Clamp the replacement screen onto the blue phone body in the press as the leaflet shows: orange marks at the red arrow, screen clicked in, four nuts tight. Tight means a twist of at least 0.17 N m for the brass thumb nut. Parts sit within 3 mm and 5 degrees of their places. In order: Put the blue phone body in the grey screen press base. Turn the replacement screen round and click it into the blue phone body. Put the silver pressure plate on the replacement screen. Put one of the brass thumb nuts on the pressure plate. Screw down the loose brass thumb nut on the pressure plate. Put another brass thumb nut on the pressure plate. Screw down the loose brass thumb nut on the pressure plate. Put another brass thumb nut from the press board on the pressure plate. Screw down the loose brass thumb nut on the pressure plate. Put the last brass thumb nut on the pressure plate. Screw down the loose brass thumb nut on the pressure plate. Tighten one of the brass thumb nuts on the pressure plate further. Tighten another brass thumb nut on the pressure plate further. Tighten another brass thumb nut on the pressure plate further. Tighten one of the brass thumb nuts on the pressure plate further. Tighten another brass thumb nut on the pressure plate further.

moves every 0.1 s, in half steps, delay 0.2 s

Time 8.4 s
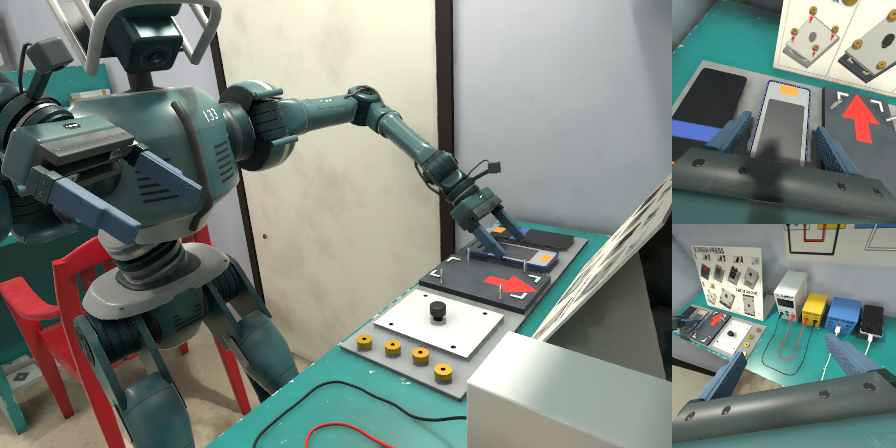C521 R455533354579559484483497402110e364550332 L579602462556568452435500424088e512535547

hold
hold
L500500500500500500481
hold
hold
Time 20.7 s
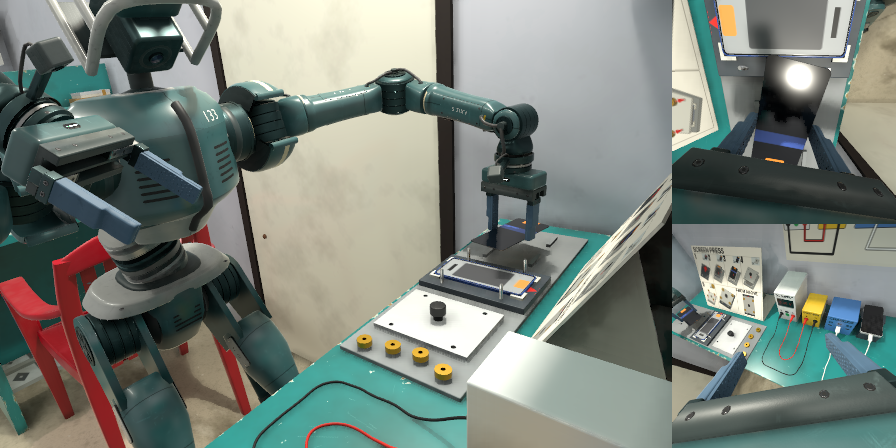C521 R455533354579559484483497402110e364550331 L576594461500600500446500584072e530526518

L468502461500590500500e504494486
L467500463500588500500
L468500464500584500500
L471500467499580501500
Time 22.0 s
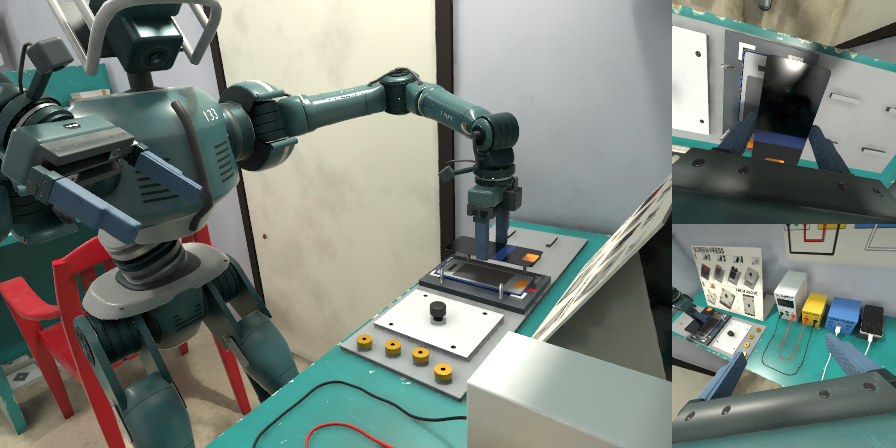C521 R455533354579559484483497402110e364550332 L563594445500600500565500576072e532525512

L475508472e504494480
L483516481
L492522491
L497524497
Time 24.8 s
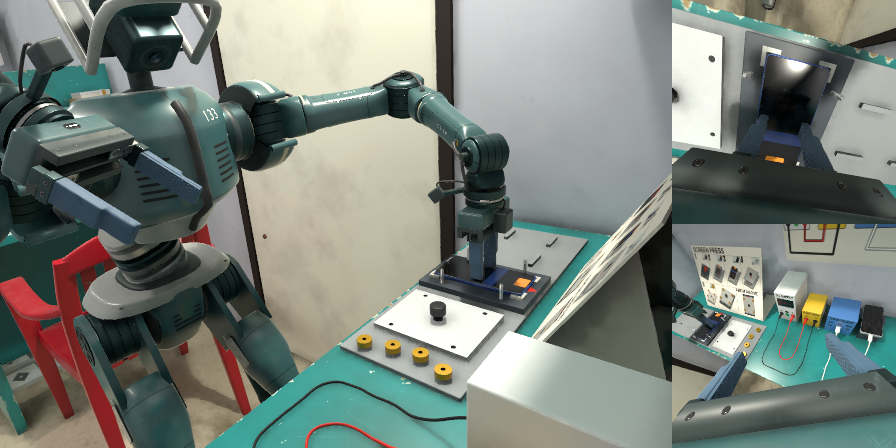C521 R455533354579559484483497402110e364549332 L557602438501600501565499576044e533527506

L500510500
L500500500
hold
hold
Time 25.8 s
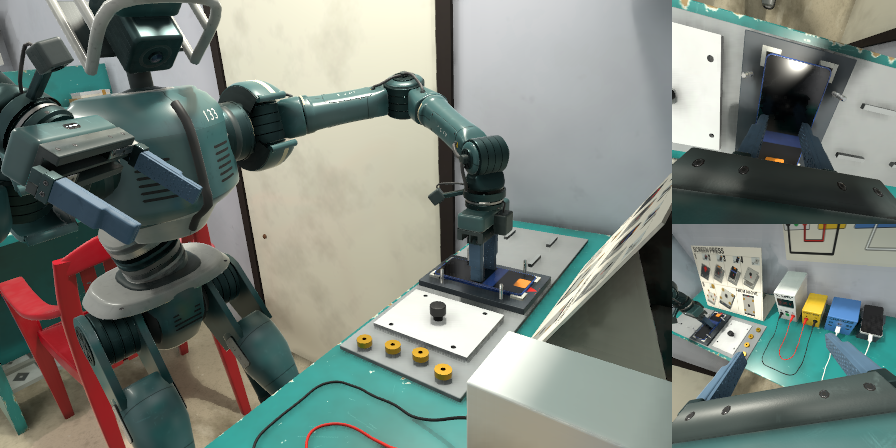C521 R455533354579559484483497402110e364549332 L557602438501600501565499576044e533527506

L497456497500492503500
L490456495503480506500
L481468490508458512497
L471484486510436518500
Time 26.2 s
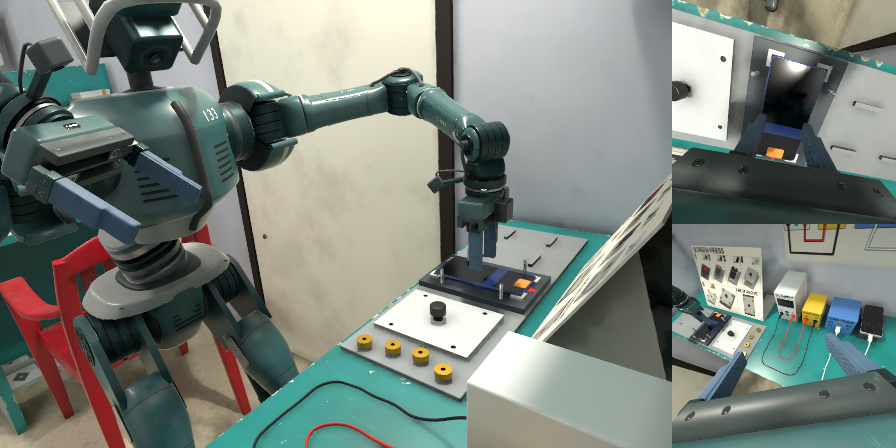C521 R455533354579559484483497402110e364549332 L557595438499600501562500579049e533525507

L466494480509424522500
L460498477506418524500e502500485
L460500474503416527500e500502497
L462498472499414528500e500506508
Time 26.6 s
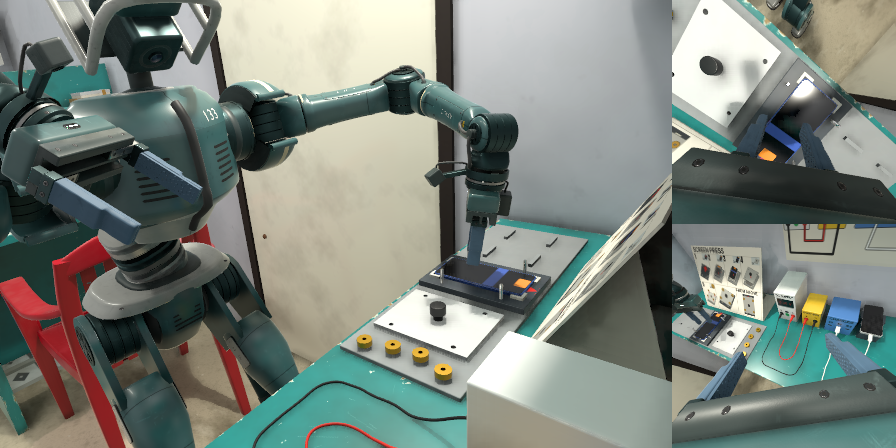C521 R455533354579559484483497402110e364549332 L550592434485599503519500598046e534524503

L463498471493414528500e497510527
L465496470489416523500
L466496468485416522500
L468496467482414522500
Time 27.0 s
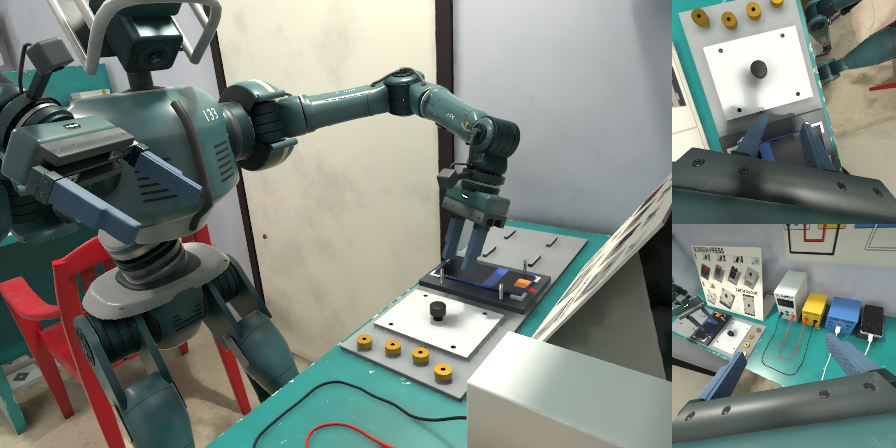C521 R455533354579559484483497402110e364549332 L542591428468594485456500590046e533525504

L471496467479414519500
L475496469478418514500e482498554
L480496472478426509500e483496544
L486494478480436505500
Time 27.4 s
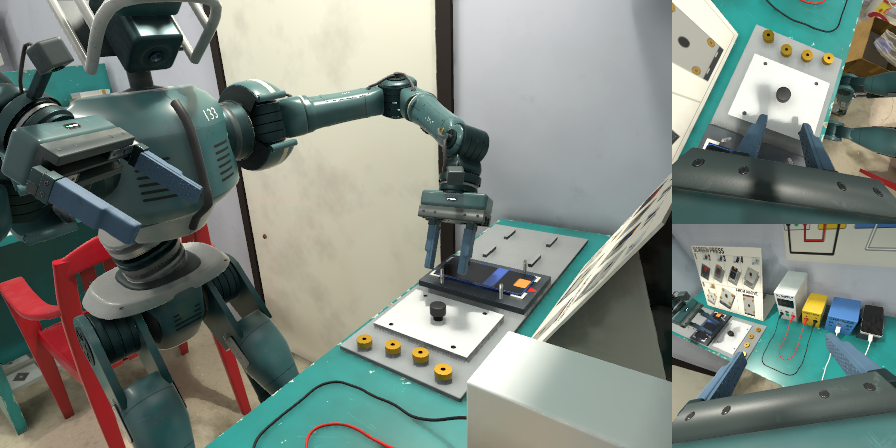C521 R455533354579559484483497401110e364549332 L535591421476585453412500547046e531528516

L487496482483442505500
L487498482484448503500e495510515
L488498484484450501500e498528507
Re503502500 L489498485485452498500e501538501
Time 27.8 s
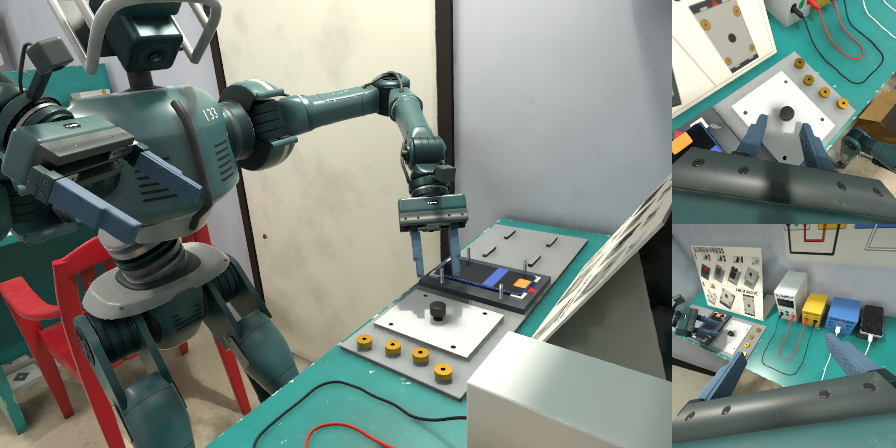C521 R455533354579559484483497402110e364549332 L532590416499577436400501502046e528527523

Re501498501 L491498487486450496500e505542490
L491500487485448495500
L495508488486460496500
L499518493492480497500
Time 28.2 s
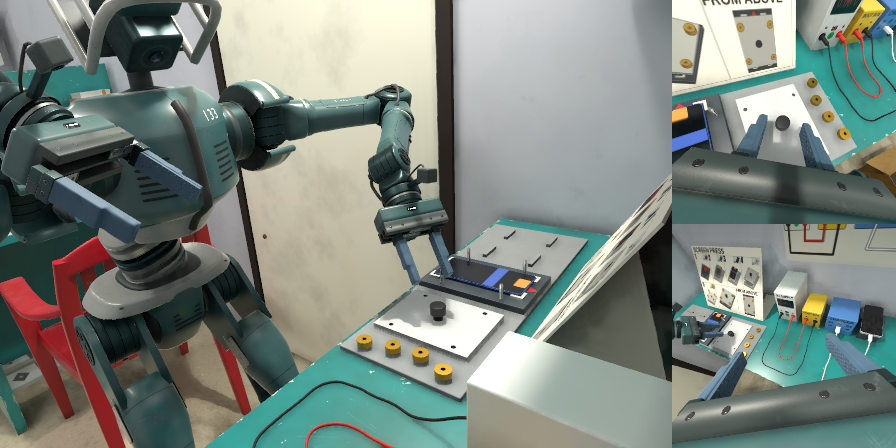C521 R455532354579559484483497402110e364550332 L530590414525569432406501466046e528534523

L501518499
L501510501500498500500
hold
hold
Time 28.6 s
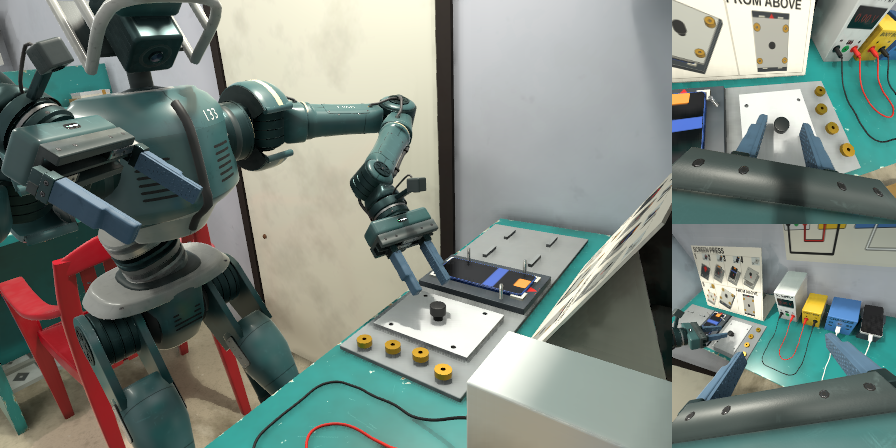C521 R455533354579559484483497402110e364550332 L529593412536565433411501454046e529540519

L501502499
L505512490
L507524483
L510528481
L509524484
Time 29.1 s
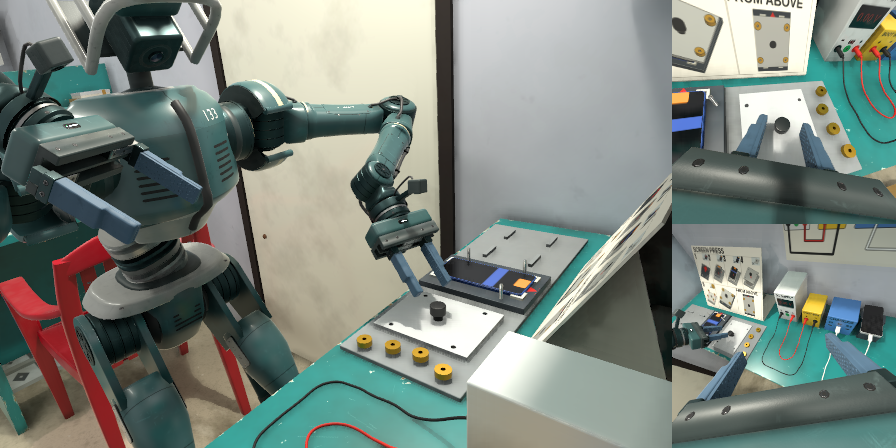C521 R455533354579559484483497402110e364550332 L530594412536565433412500453046e530540518

L506520489
L503518495
L502518496
L503516497
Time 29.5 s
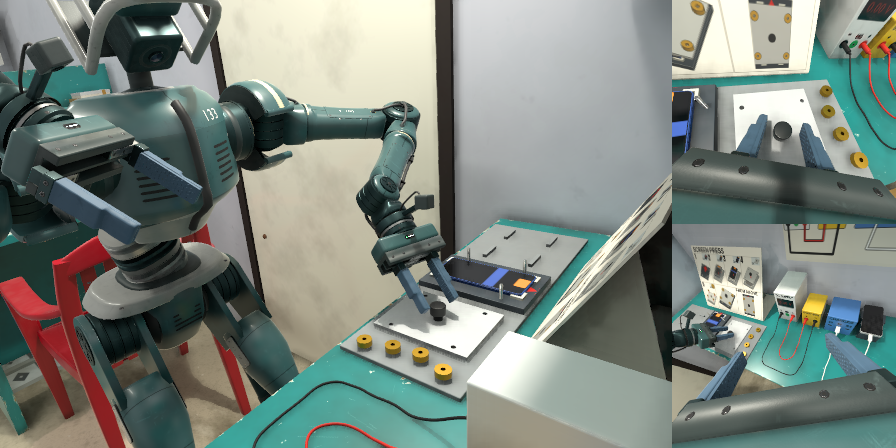C521 R455533354579559484483497402110e364550332 L532599408536565433412501453046e531543515

L501510499
hold
hold
L500500500500500500469
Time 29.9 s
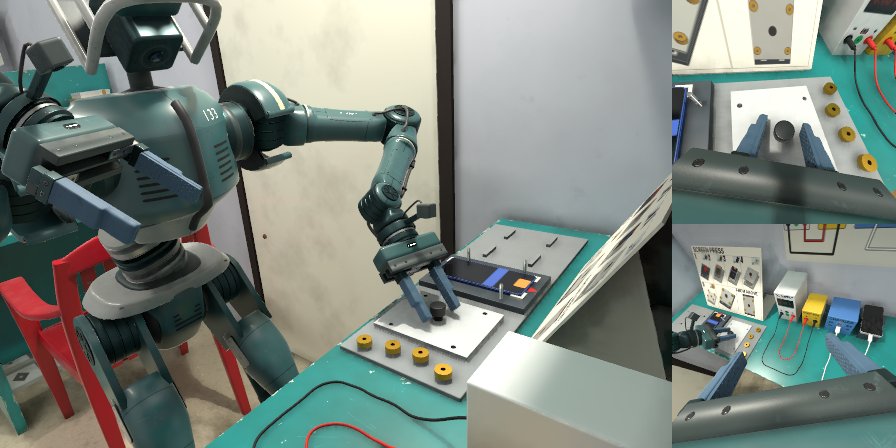C521 R455533354579559484483497402110e364550332 L532602408536565433412501453046e531545514

hold
hold
hold
hold
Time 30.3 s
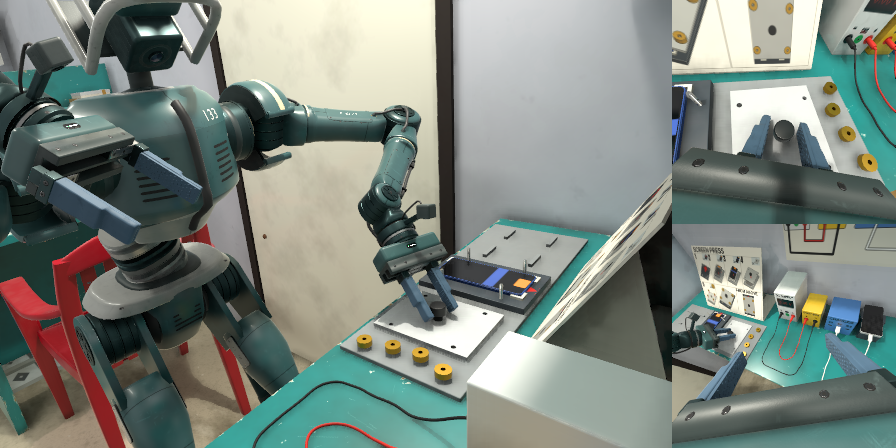C521 R455533354579559484483497402110e364550332 L532602408536565433412501453034e531545514

hold
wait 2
L500482500
L500464500
L501442499e503468506
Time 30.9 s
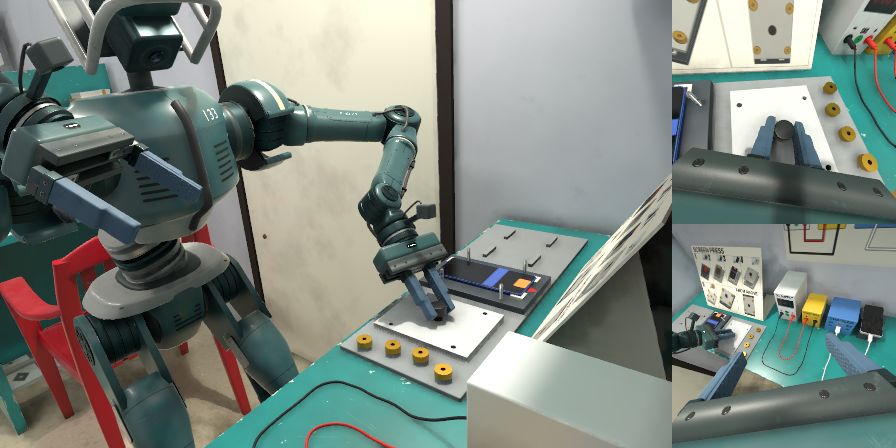C521 R455533354579559484483497402110e364550332 L532602408536565433412501453025e531545514

L504434504
L521448524
L542472543
L556488557
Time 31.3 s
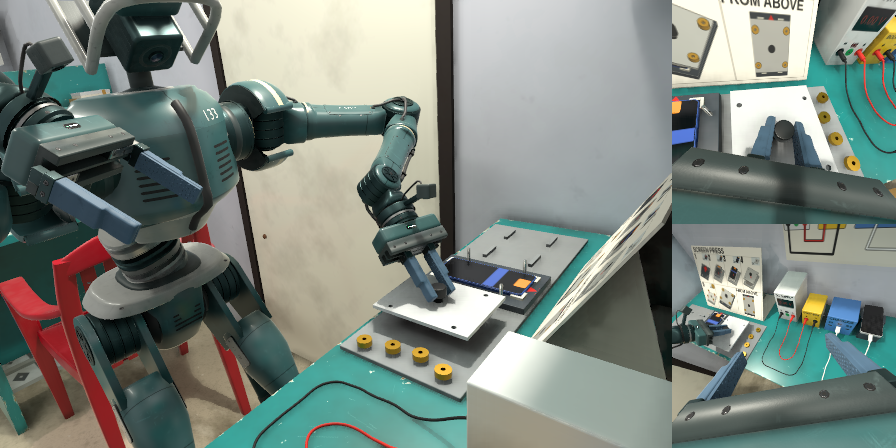C521 R455533354579559484483497402110e364550332 L532592408536566433412500453025e531539515

L559496563
L560498564
L559498563
L556498560
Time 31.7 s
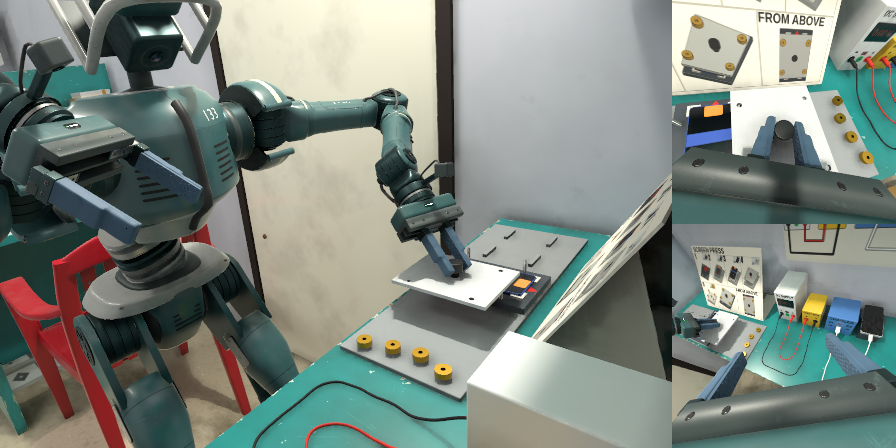C521 R455533354579559484483497401110e364550332 L543589419535566433412500453025e525536529

L550498552
L539500540
L527504530
L515510516
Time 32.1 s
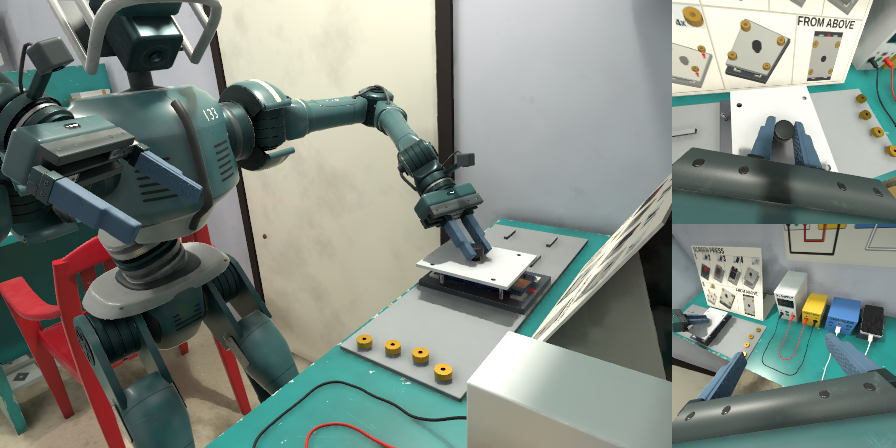C521 R455533354579559484483497401110e364550332 L554589432535566433411500453025e518535539

L505514506
L500510500
hold
hold
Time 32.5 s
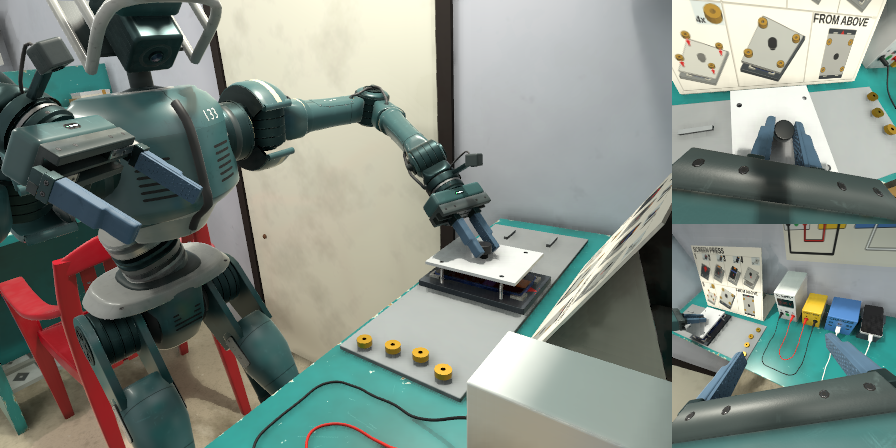C521 R455533354579559484483497402110e364550332 L558591436535566433412500453025e517535541

hold
L499502501
L499506501
L500510500
L500508500
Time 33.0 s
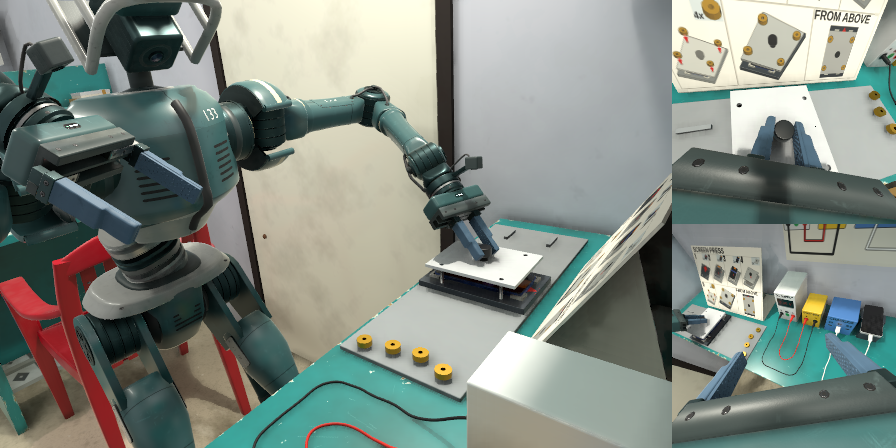C521 R455533354579559484483497402110e364550332 L558592436535566433412500453025e517535541

L500508500
L499508501
L499510501
L500510500
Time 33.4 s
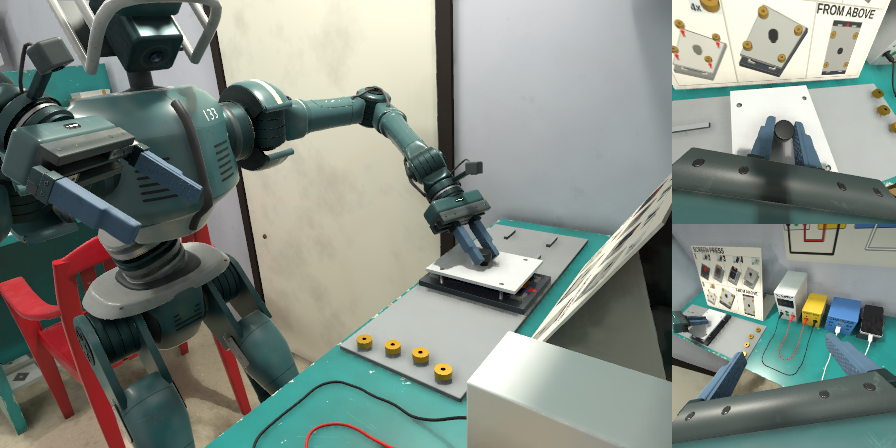C521 R455533354579559484483497402110e364550332 L558595436535566433412500453025e517535541

L500508500
L499508499
hold
L499500501
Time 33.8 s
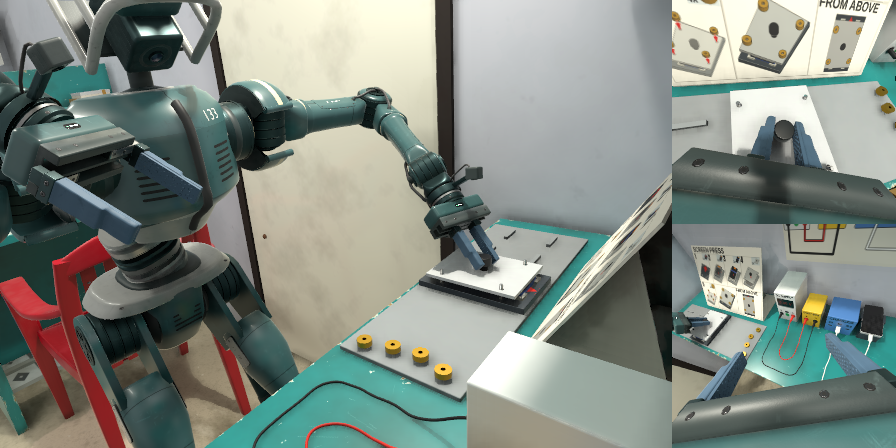C521 R455533354579559484483497402110e364550332 L558597436535566433412500453025e518536540

hold
hold
L500502500500500500514
L500502500500500500513
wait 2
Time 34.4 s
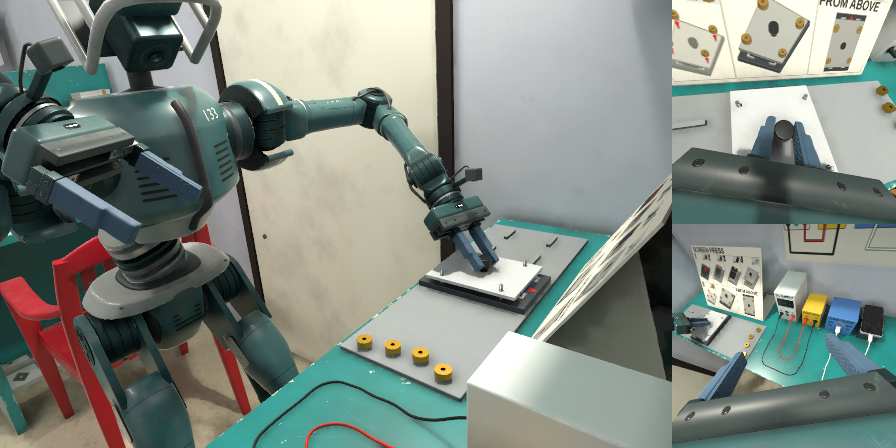C521 R455533354579559484483497402110e364550332 L558597436535565433412500453029e518536540

L499492501
L499476501
L497460494501500501500
L492454485505500503503
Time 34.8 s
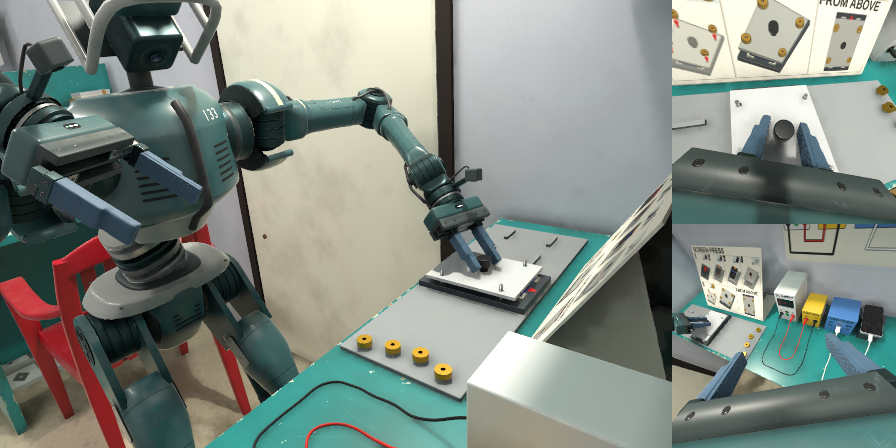C521 R455533354579559484483497402110e364550332 L558597436535566433412500453038e518536540

L478466469514498506500e524488470
L458488447525496513496e547486436
L446504431532494517500e560486405
L442510426534494517500e557486384
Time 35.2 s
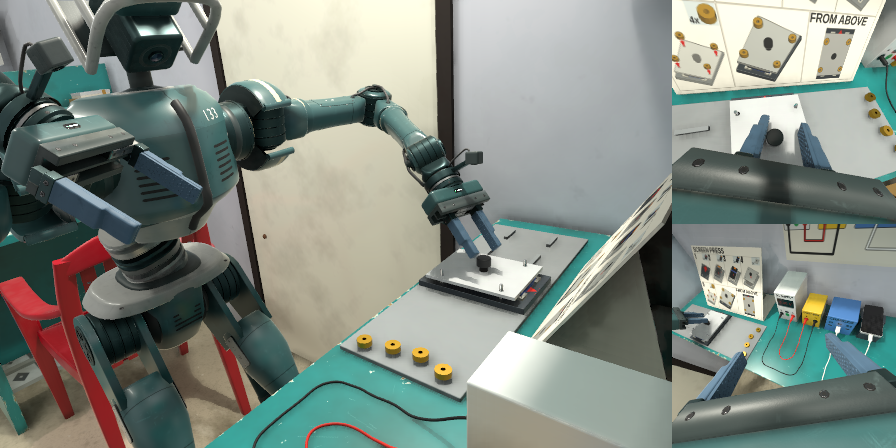C521 R455533354579559484483497402110e364549332 L556589433534570437412500453041e519534538

L440508425533494519500e549478372
L440506425534494520500
L440506425534494520500
L439504423534494520500
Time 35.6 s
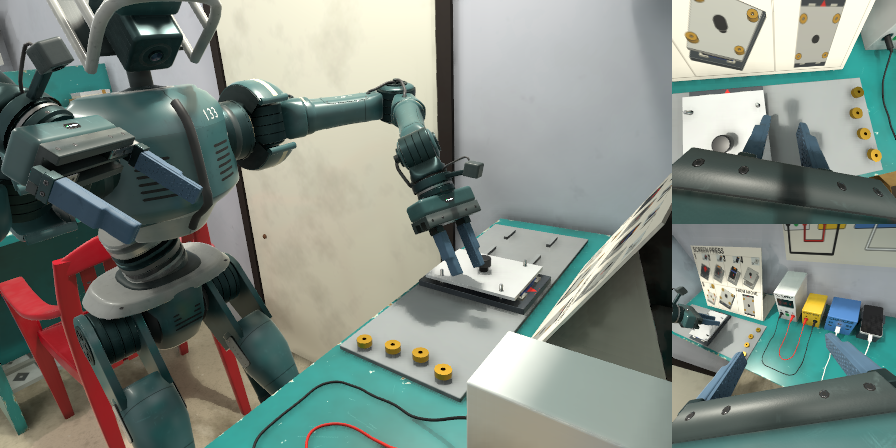C521 R455533354579559484483497402110e364550332 L544590417526586457414500449037e531530515

L439506426533496519500
L440504427532496520500
L444504435527496518500
L453506445522496515500
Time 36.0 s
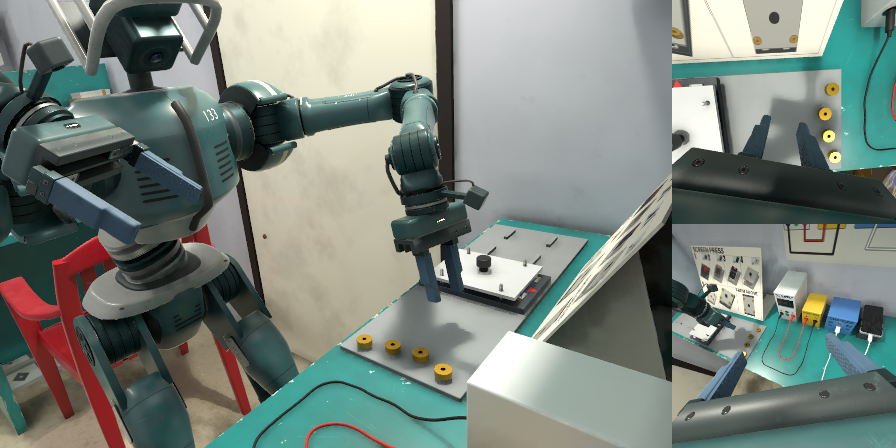C521 R455533354579559484483497402110e364550331 L531591401513597481416501445037e534527485

L468514461515496511500
L483528478508498506500
L492534491504500502500
L497532497
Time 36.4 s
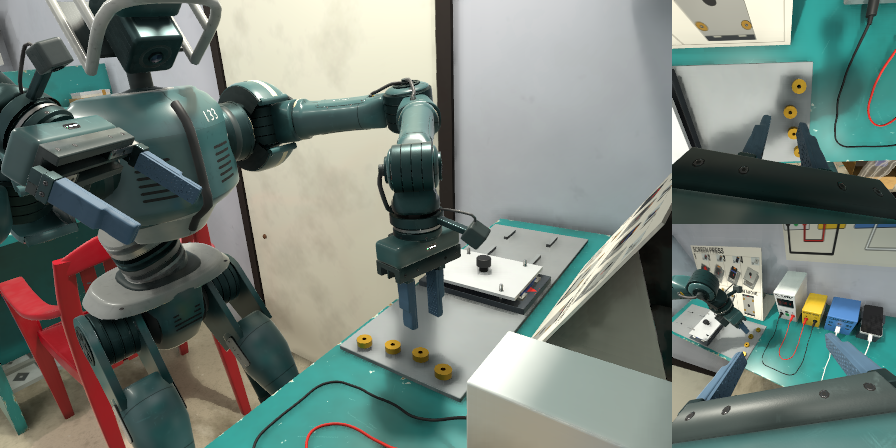C521 R455533354579559484483497402110e364550332 L521593389502600498418501443037e529529463

L499524499
hold
hold
hold
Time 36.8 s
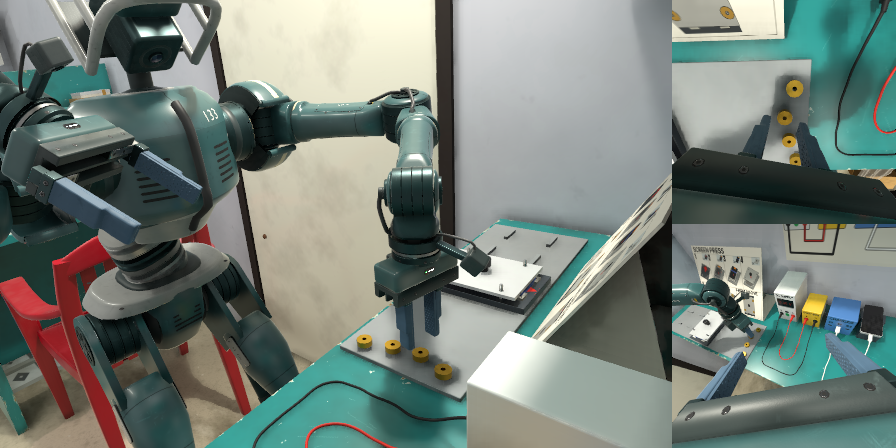C521 R455533354579559484483497402110e364550332 L520599388501600501418501443037e528532461

L501512499
L500522497
L499524499500500503500
L500520500
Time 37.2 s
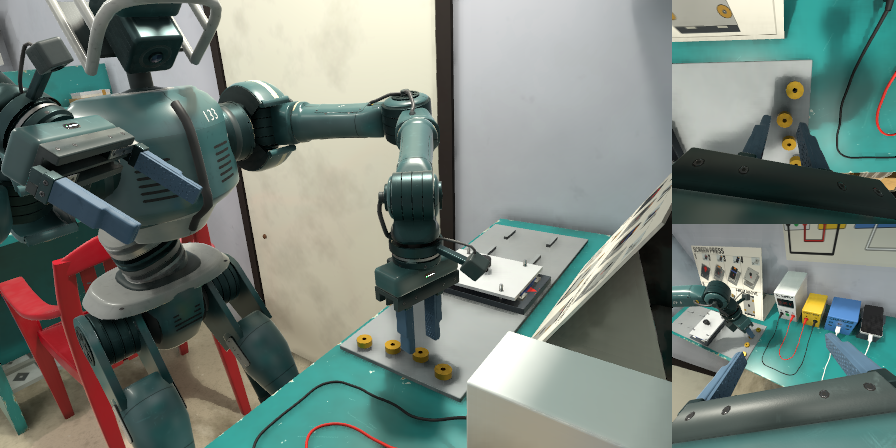C521 R455533354579559484483497402110e364550332 L520601387501600500418501443037e528533461

L500516500
L500514500
L500510500
hold
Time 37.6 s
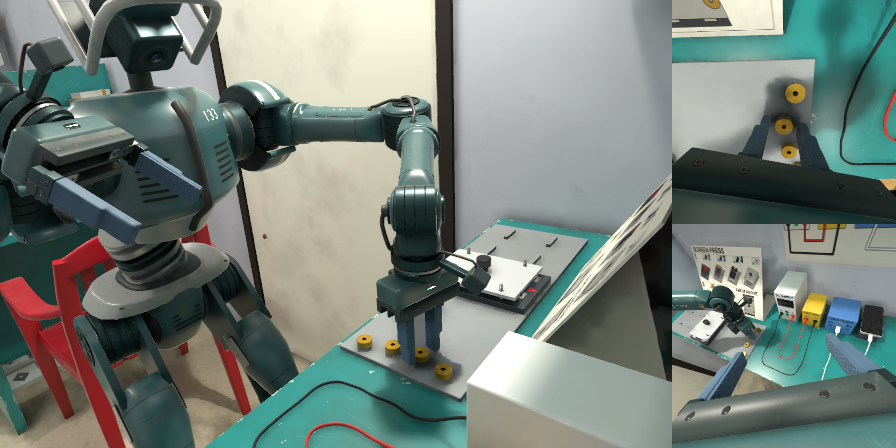C521 R455533354579559484483497402110e364550332 L520605387500600500418500443037e528535460

hold
L500500500500500500478
hold
hold
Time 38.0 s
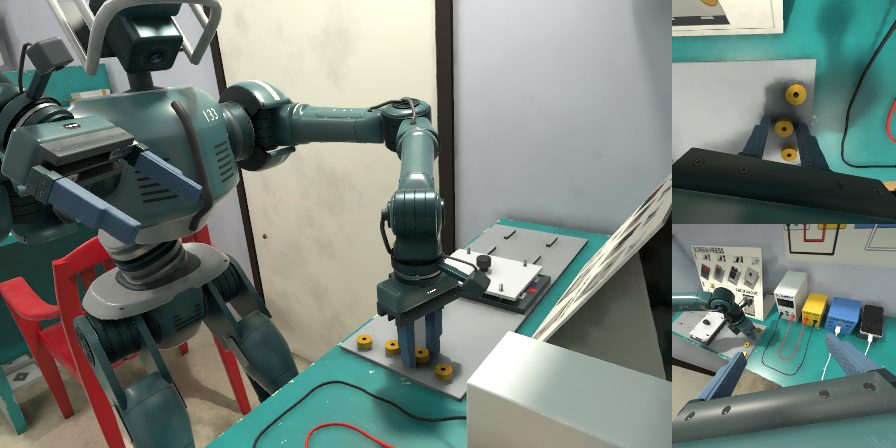C521 R455533354579559484483497402110e364550332 L520606387500600500418500443037e528536460

hold
hold
hold
hold
L500500500500500500490
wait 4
L500484500
L500466500
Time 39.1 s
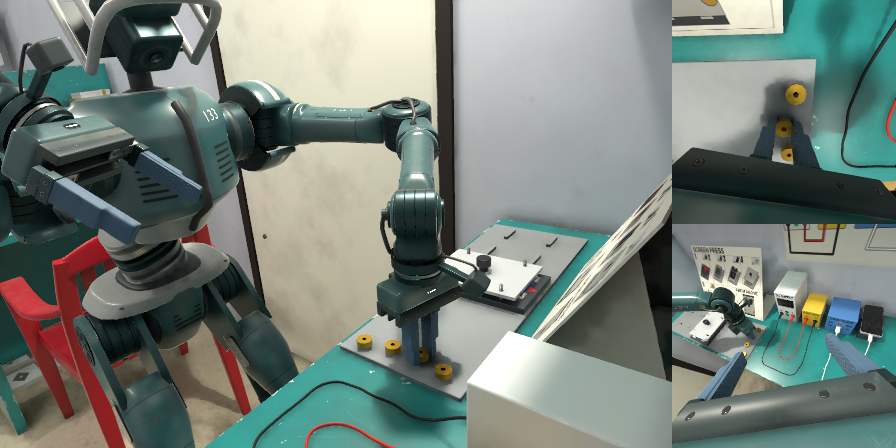C521 R455533354579559484483497402110e364550332 L520606387500600500418500443021e528536460

L501448501500496500500
L504442507501490499500e504466510
L509450522500472500500e509466522
L515464540500452500500
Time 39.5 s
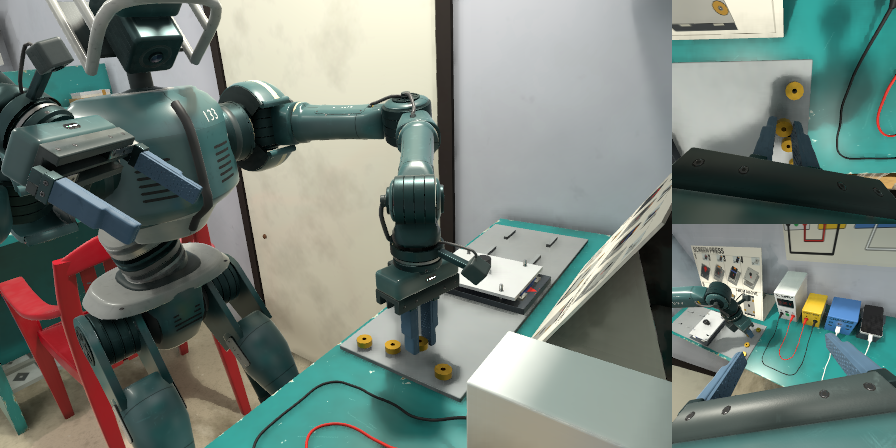C521 R455533354579559484483497402110e364550332 L520600387500600500419500442021e528533461

L521482559500430500500
L526494571501412501500
L530500578501404501500
L530500578500402500500
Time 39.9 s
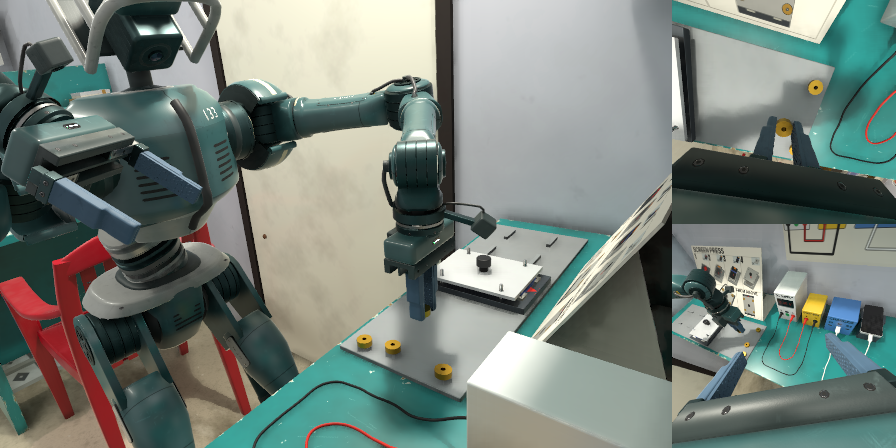C521 R455533354579559484483497401110e364550332 L523592396501600500443500418021e531527469

L530500578500402500500
L528500579501402501500e504492580
L528500579501402501500
L529500577503404500500
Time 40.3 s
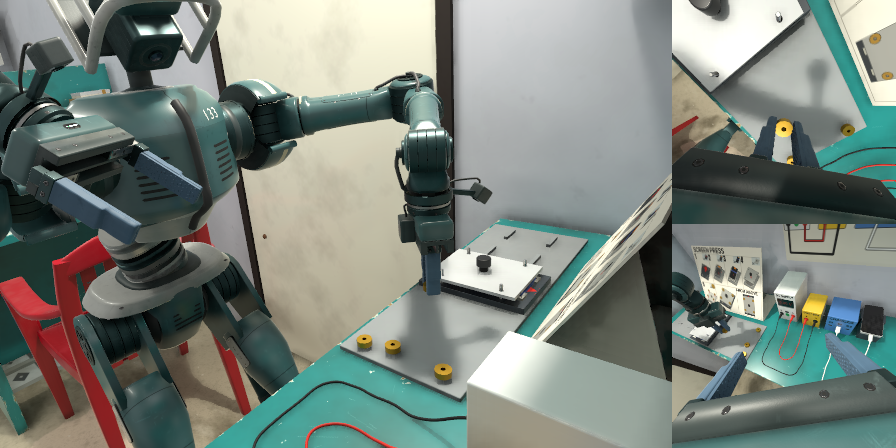C521 R455533354579559484483497401110e364550332 L529592412500600499511499401021e534527487

L527500572503410500500
L525500566500418500500
L520504552500434500500
L514506536501454501500
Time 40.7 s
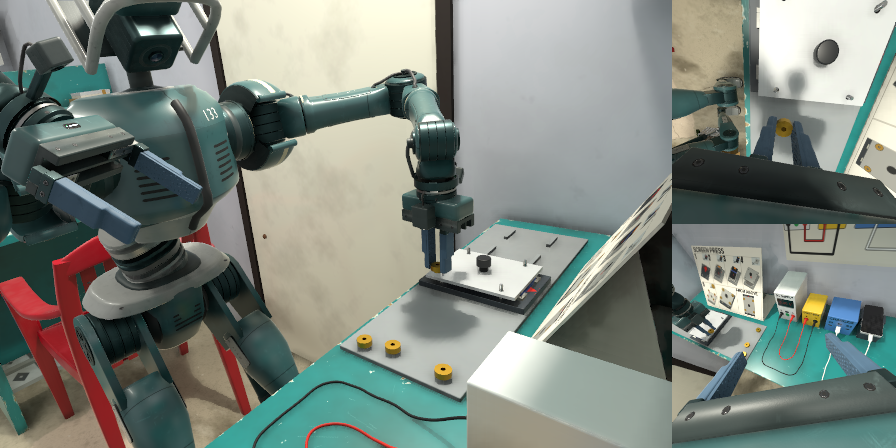C521 R455533354579559484483497401110e364550332 L535592429500600500573500432021e534526503

L506514519503474500500
L503518506
L501514501
hold
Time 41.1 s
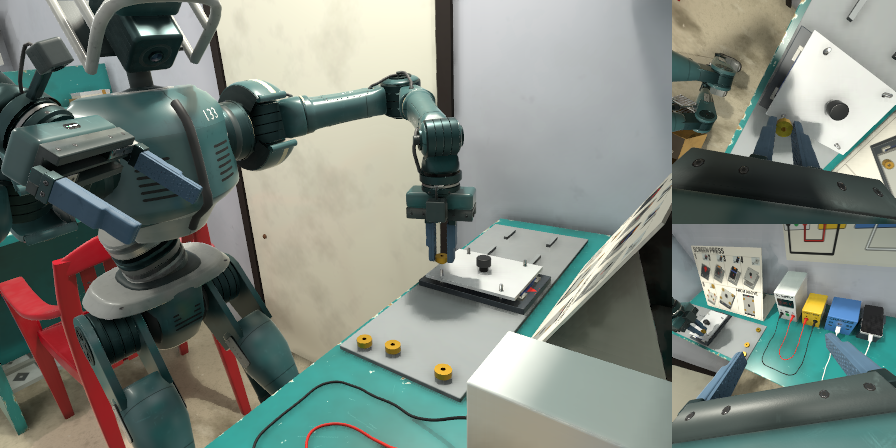C521 R455533354579559484483497402110e364550332 L538593437500600500593500462021e532527511

hold
hold
L500504500
L500508500
L499512499
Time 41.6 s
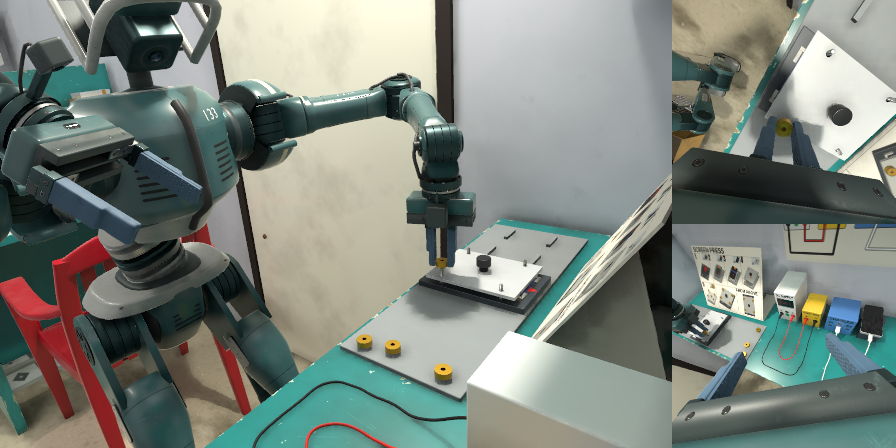C521 R455533354579559484483497402110e364550332 L538595437500600501593500463021e532528511

L499510499
L500510500
L500508500497508500500
L500506500499546501500e500496497
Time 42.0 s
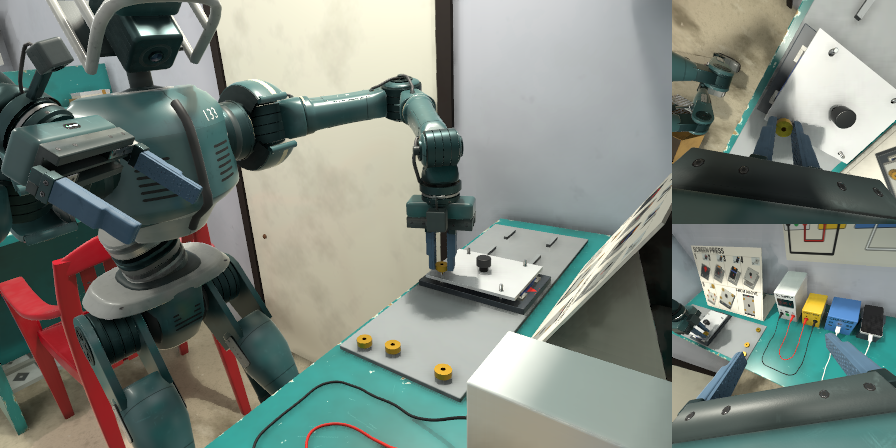C521 R455533354579559484483497402110e364550332 L538597437500600501593500463021e532529510

L500502497500588500500
L500502497500610500500
L500502497500614500500
L499502499500614500500e500498497
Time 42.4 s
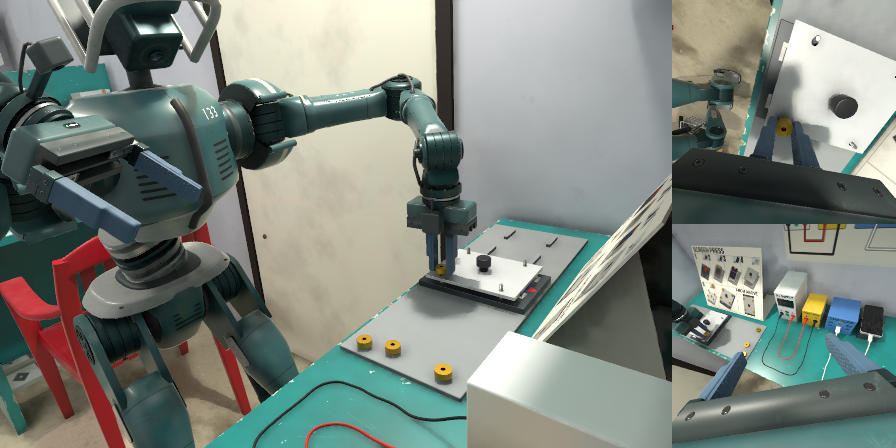C521 R455533354579559484483497402110e364549332 L538598438500600500576500435021e532528510

L499502499500614500500
L499502499500614500500
L499502499500614500500
L499502499500614500500e500498497
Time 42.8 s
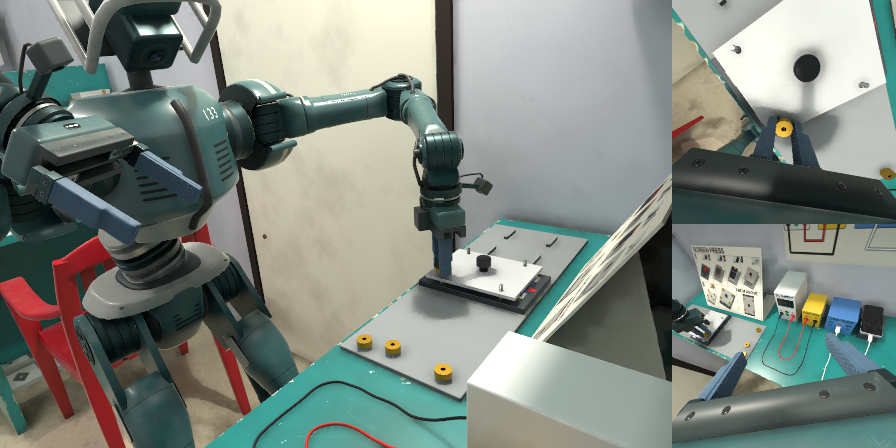C521 R455533354579559484483497402110e364550332 L538598437500600501501501400021e533529510

L499502499499614501500
L499502499499614501500
L499502499500614500500
L500502500500616500500e500496497
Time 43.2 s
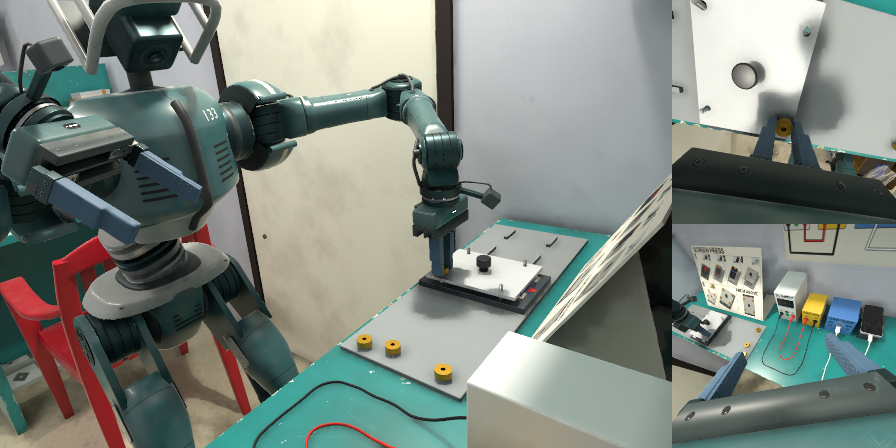C521 R455533354579559484483497402110e364550332 L538598437500600500426500433021e533529510

L500502500500616500500
L500502500500614500500
L500502500500614500500
L500502500500614500500
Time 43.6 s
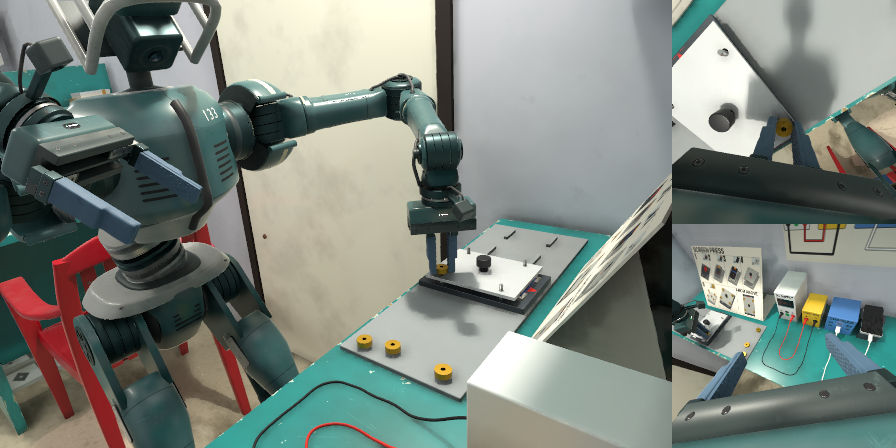C521 R455533354579559484483497402110e364550332 L538598437501600500401500511021e533528510

L500502500500614500500e500496497
L500502500500614500500
L500502500500614500500
L500502500500614500500
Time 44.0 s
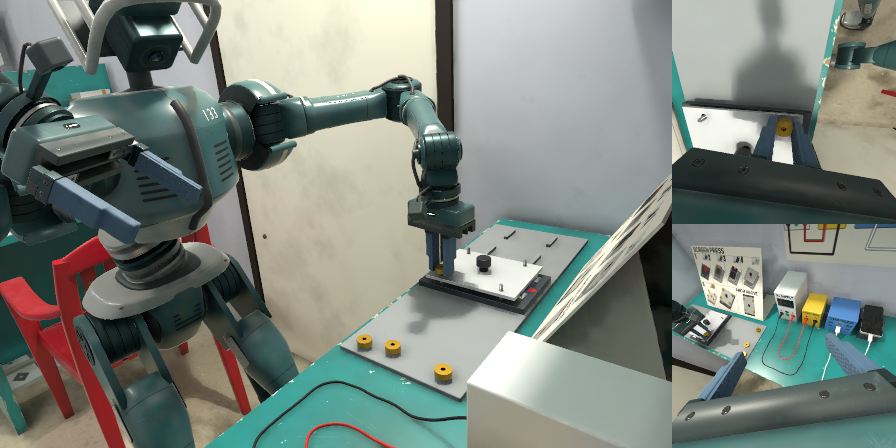C521 R455533354579559484483497402110e364550332 L538598437500600500442500582021e533529510

L500502500500614500500
L500502500500614500500e500496497
L500502500500614500500
L501502499500614500500
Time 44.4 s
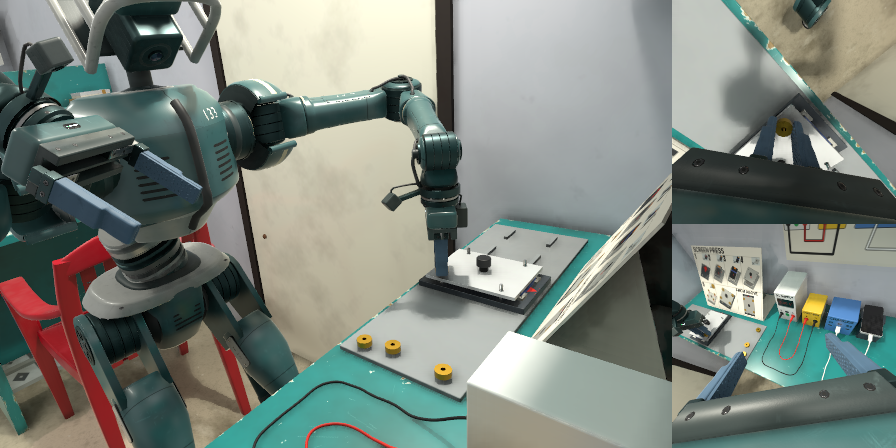C521 R455533354579559484483497402110e364550332 L538599437500600500523500597021e532529510

L501502499500606500500
L501502499500568500500
L501502499500526500500
hold
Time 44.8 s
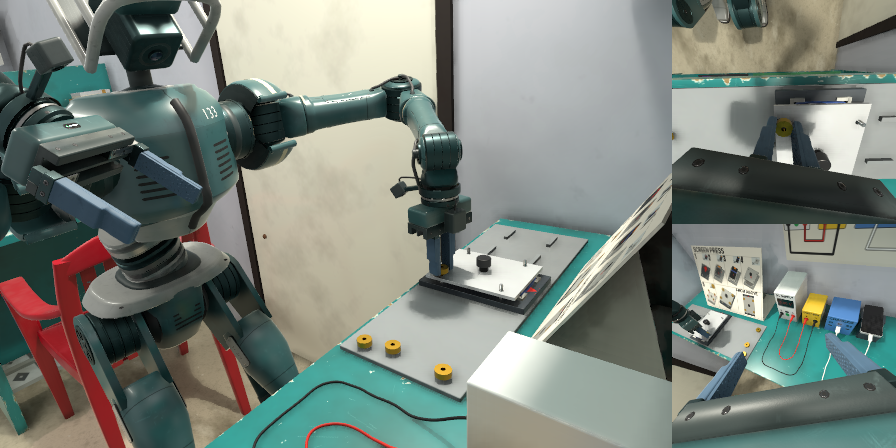C521 R455533354579559484483497402110e364549332 L538599438500600500587500550021e532529510

hold
L500500500500500500500
hold
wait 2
L500500500500500500515
